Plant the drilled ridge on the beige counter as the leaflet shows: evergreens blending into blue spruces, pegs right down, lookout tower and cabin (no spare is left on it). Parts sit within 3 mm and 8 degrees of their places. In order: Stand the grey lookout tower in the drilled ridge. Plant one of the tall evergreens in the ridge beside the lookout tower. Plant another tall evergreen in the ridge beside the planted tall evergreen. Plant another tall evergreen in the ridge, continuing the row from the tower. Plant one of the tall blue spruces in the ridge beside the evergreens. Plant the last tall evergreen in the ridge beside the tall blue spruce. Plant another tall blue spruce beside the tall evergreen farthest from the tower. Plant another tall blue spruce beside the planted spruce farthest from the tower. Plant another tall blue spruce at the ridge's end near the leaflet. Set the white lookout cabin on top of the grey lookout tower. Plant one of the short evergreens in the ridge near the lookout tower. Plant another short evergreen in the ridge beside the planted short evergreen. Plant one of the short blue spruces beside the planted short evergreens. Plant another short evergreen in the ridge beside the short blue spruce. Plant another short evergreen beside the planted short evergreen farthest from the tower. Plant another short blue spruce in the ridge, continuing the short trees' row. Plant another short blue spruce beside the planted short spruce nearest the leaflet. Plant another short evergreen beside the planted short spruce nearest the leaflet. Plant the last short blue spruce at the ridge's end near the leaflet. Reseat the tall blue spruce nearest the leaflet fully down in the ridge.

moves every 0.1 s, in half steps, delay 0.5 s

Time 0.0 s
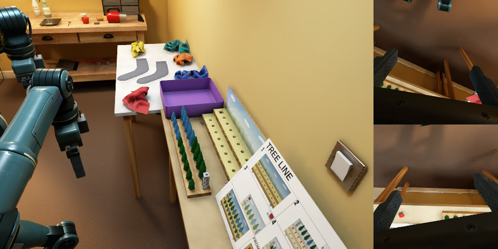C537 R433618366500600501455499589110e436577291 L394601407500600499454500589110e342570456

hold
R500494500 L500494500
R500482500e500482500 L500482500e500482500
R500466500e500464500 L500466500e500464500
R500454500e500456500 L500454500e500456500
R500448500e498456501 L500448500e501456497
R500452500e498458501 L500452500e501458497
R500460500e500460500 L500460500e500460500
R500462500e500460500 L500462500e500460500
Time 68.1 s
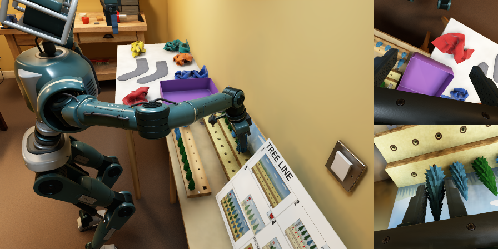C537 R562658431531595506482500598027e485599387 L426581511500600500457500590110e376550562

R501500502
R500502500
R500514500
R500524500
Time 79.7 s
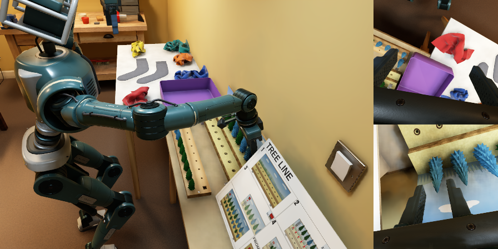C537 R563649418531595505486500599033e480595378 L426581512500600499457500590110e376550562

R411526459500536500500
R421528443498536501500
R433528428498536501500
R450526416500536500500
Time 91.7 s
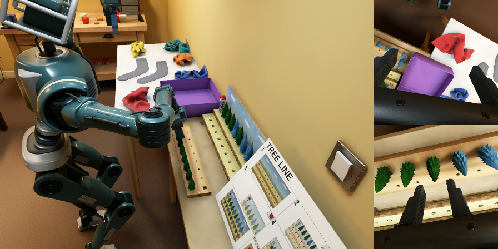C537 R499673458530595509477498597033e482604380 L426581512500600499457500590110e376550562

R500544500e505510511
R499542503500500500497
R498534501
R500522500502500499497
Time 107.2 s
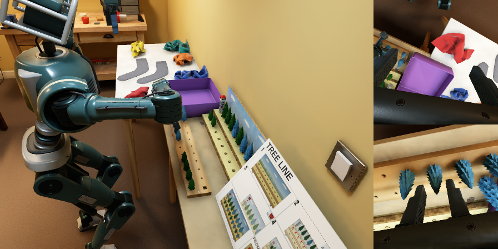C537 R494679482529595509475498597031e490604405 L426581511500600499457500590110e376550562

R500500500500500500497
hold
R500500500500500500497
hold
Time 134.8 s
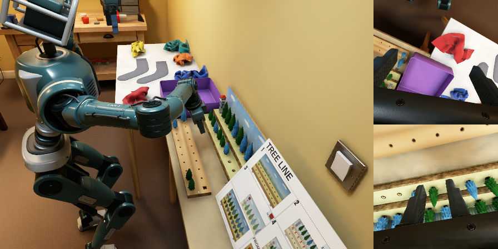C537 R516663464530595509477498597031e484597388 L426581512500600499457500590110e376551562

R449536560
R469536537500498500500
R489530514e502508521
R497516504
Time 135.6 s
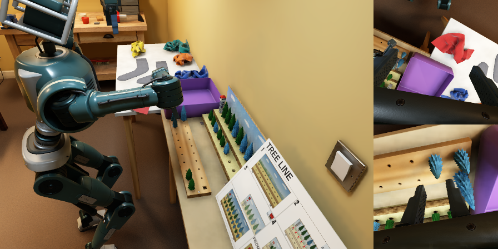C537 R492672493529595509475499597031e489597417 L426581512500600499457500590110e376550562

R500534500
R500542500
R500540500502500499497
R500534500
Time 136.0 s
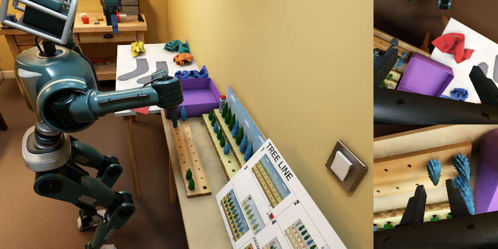C537 R492673493529595509475498597031e489597417 L426581512500600499457500590110e376550562

R500524500500500500497
R498512501
R500504500500500500497
R500500500
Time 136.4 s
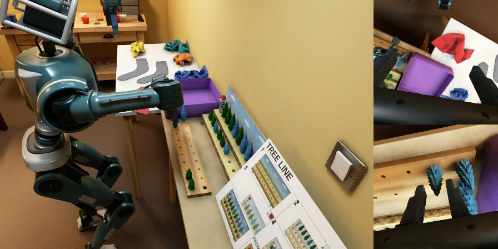C537 R492680493529595509475498597031e490602418 L426581512500600499457500590110e376550562

R500500500500500500497
hold
hold
R500490500
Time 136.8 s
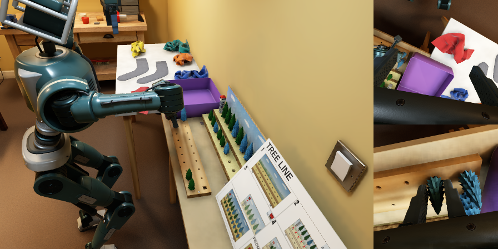C537 R491685493529595510475498597024e490604419 L426581512500600499457500590110e376550562

R500478500
R503466501
R507460501
R527456500
R549456496500502500500
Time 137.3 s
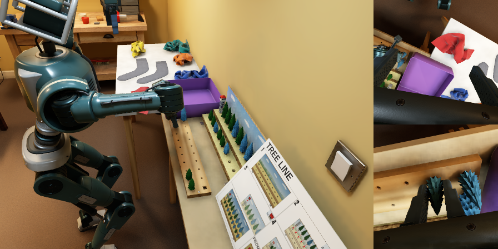C537 R491684493529595510475498597023e490603419 L426581512500600499457500590110e376550562

R568462471
R575470443500502500500
R576476427500502500500
R576478423500502500500e489492427
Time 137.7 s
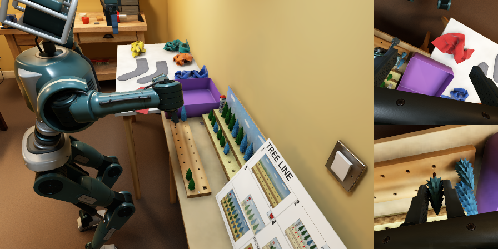C537 R494675493529595510475498597023e489599417 L426581512500600499457500590110e376550562

R572478420500502500500
R569478419500504500500
R570482416
R570484416498502501500
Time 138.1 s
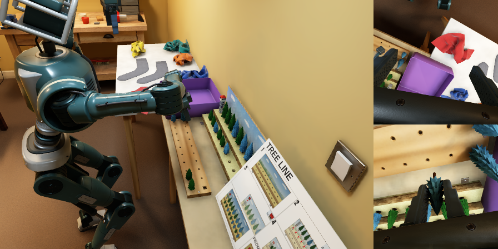C537 R510668483530595509476498597023e488597404 L426581511500600499457500590110e376550563

R570486416
R570492416500502500500
R569504417499504498500e487506469
R566518421
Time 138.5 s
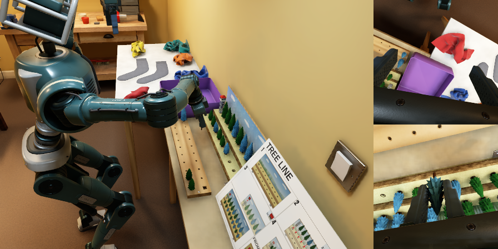C537 R526664465530595509478497598023e485597389 L426581511500600499457500590110e376550562

R555536435500502500500
R540552454500502500500
R521550474
R507536492
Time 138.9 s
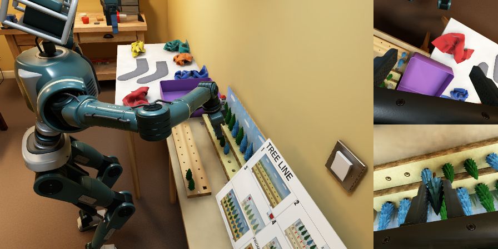C537 R542662446530595508480498598023e482599380 L426581511500600499457500590110e376550562

R502518499
hold
hold
R498514501499500498500
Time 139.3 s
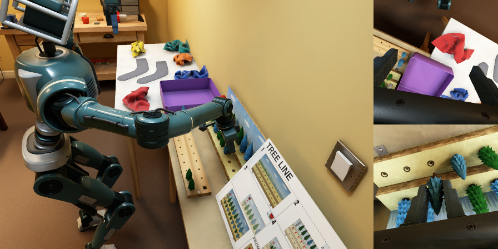C537 R551672435530595508481498598023e482604379 L426581511500600499457500590110e376550562

R498526501
R498530501499500498500
R500524500
R500520500
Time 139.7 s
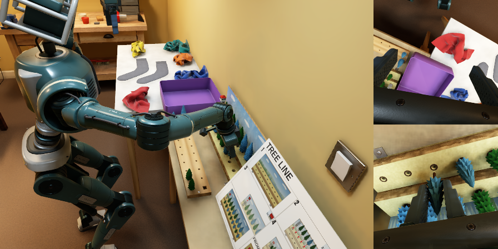C537 R551674435530595508481498598023e482605379 L426581512500600499457500590110e376550562

R500514500
R500508500
R500502500500500500497
hold
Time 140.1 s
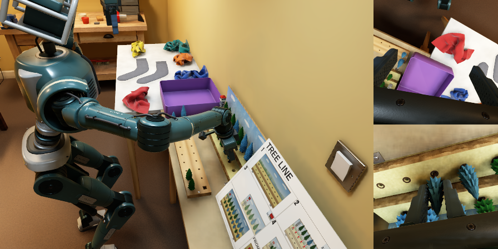C537 R551680435532595507481499598023e482607379 L426581512500600499457500590110e376550562

hold
hold
hold
R500502500500500500508
hold
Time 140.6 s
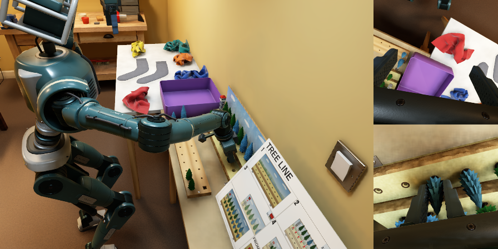C537 R551681435532595507481499598023e482608380 L426581512500600499457500590110e376550562

hold
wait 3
R487484497
R472466494
R446454489
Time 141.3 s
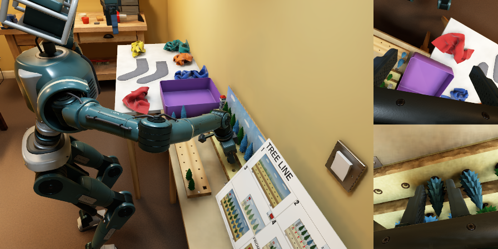C537 R551682435532595507481499598031e482608380 L426581512500600499457500590110e376550562

R421452481501502502500
R414464460e449492427
R413478440e436506420
R416488428e424518417
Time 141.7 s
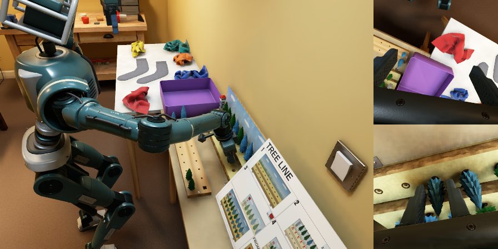C537 R549679435532595507481499598031e481606377 L426581512500600499457500590110e376550562

R417494427
R418500442
R423506457499500503500
R448516476
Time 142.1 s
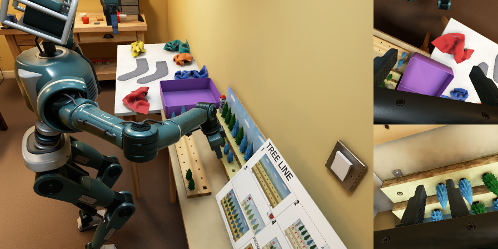C537 R532670428532595507482499598031e470605361 L426581512500600499457500590110e376550563

R476524492
R493518499
R497506499501500502500
hold
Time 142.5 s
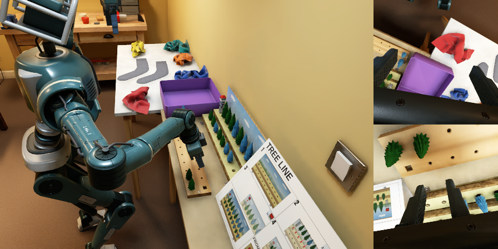C537 R514669414532595507482499598031e452612347 L426581511500600499457500590110e376550562

hold
R500518500
R500534500
R500542500
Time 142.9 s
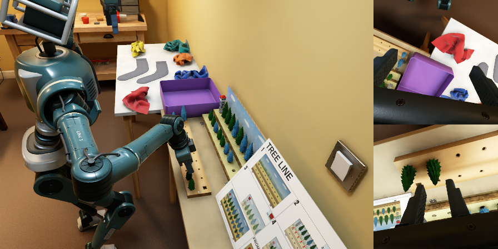C537 R509673412531595507482499598031e450613346 L426581512500600499457500590110e376550562

R500542500500500500497
R500534500
R500522500500500500497
R500510500
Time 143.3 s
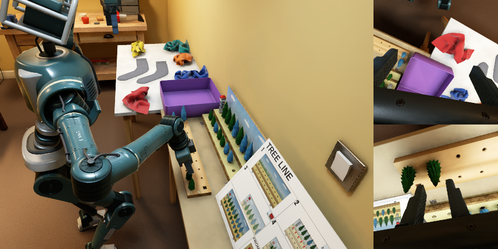C537 R509675412530595507482498598031e451613346 L426581512500600499457500590110e376550562

R498504501500500500497
hold
R500500500500500500497
R500498500
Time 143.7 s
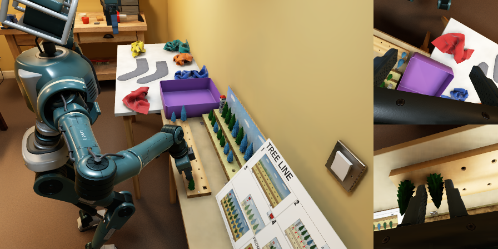C537 R509683412530595507482498598025e452613347 L426581512500600499457500590110e376550562

R500490500
R500480500
R503470501
R510462502
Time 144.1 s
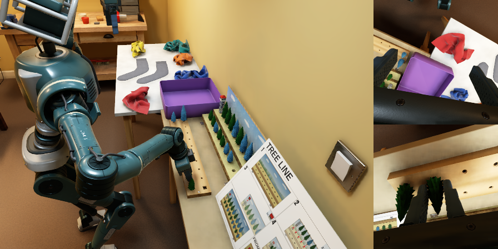C537 R509684412531595507482498598023e452613347 L426581512500600499457500590110e376550562

R537458507
R569460513500502500500
R592470519e560468546
R603480523
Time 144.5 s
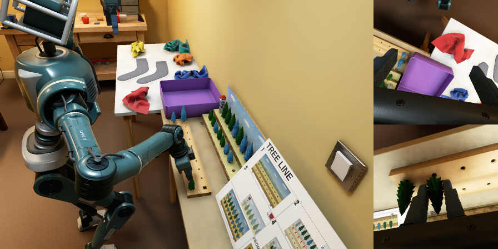C537 R509680412531595507482498598023e452613347 L426581512500600499457500590110e376550562

R608486525
R604494527500502500500
R600502527
R587508524
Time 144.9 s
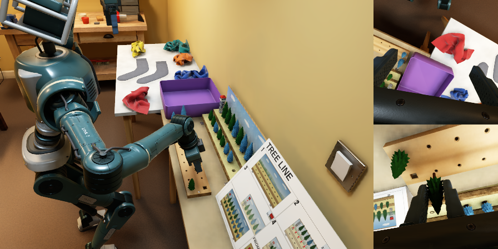C537 R523672415530595507483498599023e460609352 L426581511500600500457500590110e376550562

R559516516
R528522506
R509516500
R502506499
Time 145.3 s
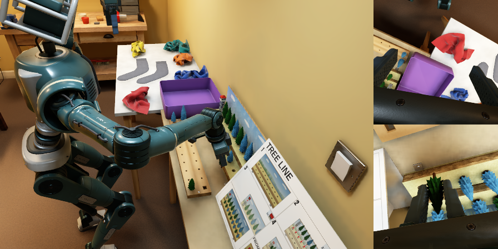C537 R545670421530595507484498599023e474605367 L426581512500600500457500590110e376550562

hold
R498500501499500498500
hold
hold
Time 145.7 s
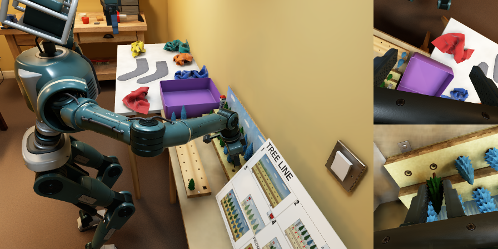C537 R554674423530595507484498599023e479606374 L426581511500600499457500590110e376550562

R500514500
R500528500503500501500
R499530498e505504506
R500524500
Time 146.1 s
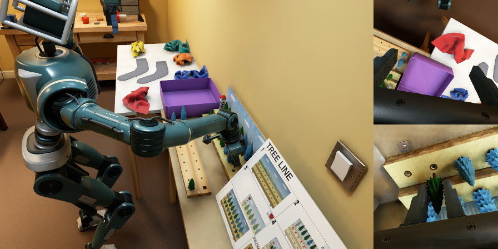C537 R554674423531595507484498599023e479606373 L426581512500600499457500590110e376550562

R500518500
R500516500
R500508500
hold
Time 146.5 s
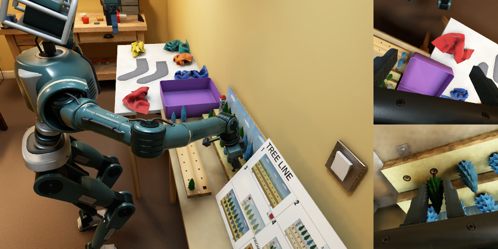C537 R554678423530595508484497599023e479607374 L426581511500600499457500590110e376550562

hold
R500504500500500500508
hold
hold
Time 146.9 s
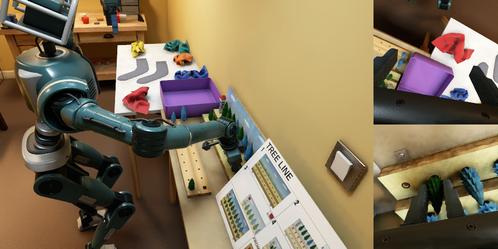C537 R554681423531595508484497599023e480607375 L426581512500600499457500590110e376550562

hold
hold
hold
hold
R488484499
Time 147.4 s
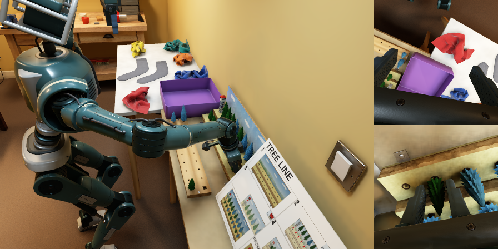C537 R554682423531595508484497599031e480608375 L426581512500600499457500590110e376550562

R476468496
R465456497
R454452507
R448460534501498497500
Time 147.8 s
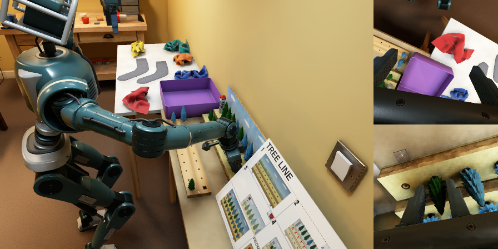C537 R554682423531595508484497599031e480608375 L426581512500600499457500590110e376550562

R444472563500498496500
R441480580501498497500
R441480585501498497500e515478526
R442482586501498497500
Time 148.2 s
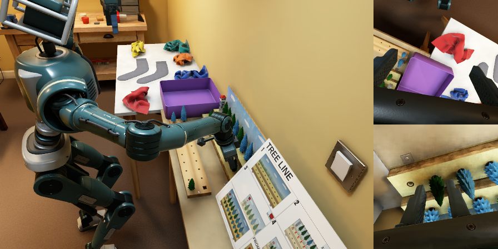C537 R546673423531595508484497599031e475605368 L426581511500600499457500590110e376550562

R442482586500496496500
R440484587
R443484588501498497500
R443486588501498497500e525478564
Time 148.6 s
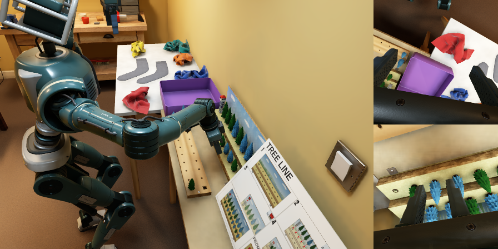C537 R533667439534594509482497598031e476602371 L426581512500600499457500590110e376550562

R442486586500496496500e522476572
R440486587500496496500e520478577
R443490588503498496500e517484581
R443496588503498496500e513486585
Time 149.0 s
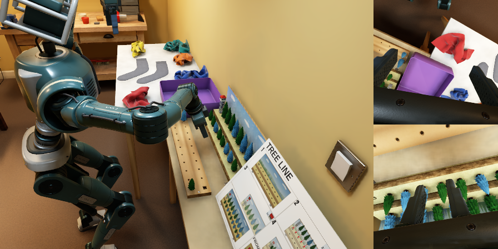C537 R520664459536593510480498598031e482598382 L426581511500600499457500590110e376550562

R441500589501498497500
R443508588501496497500
R446518585500496496500
R454536569500498496500
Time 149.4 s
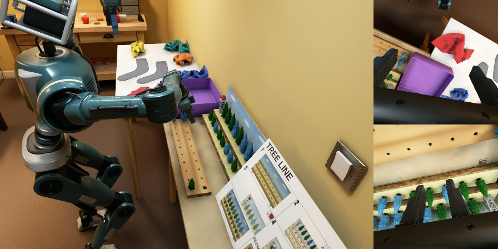C537 R507661478538592511478498598031e487593399 L426581511500600500457500590110e376550562

R466550553503498496500
R480546528
R494532510
R501516502
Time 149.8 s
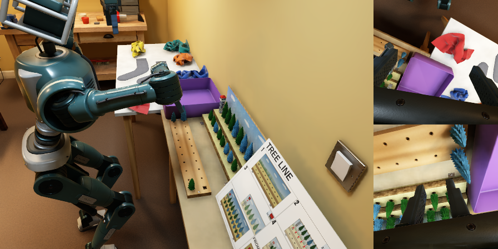C537 R494663497541591512476498597031e488593420 L426581512500600500457500590110e376550562

hold
hold
hold
R500516500
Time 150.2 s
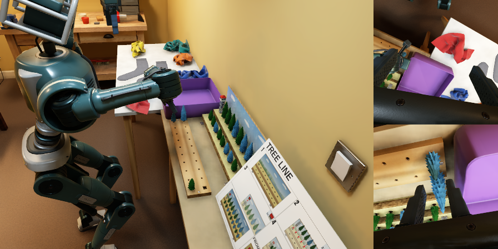C537 R489672505542590513475498597031e487598430 L426581511500600499457500590110e376550562

R500534500
R499544498
R497542499500500500497
R498534501
R500524500500498500497
